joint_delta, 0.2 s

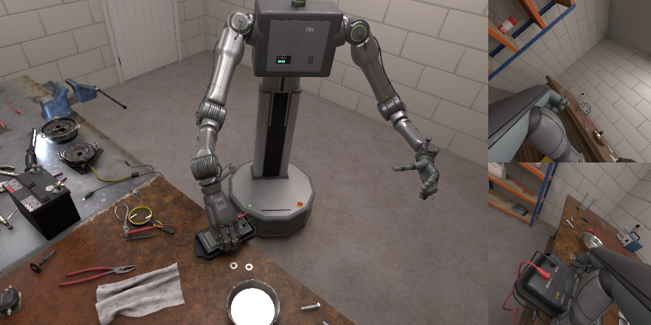R joints 51 23 48 -141 68 149, 862 -323 918, 0 0 -100, 88 47 0, 100, tips 18 -1 148, 25 116 149, 5 116 150, -15 115 145, -32 110 128. L joints 11 35 79 130 -37 -9, 689 379 986, 34 -94 -1, -93 -34 -11, 114, tips 18 13 147, 25 -124 148, 5 -124 149, -15 -125 145, -33 -123 122. Torso joints 802. Camera 1544 -342 1843, -74 7 -66, 6 100 4

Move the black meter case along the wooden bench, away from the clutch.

R499496481502482488485t499541498i499475502m500489500r500495500l499504498 L500500499500500500500
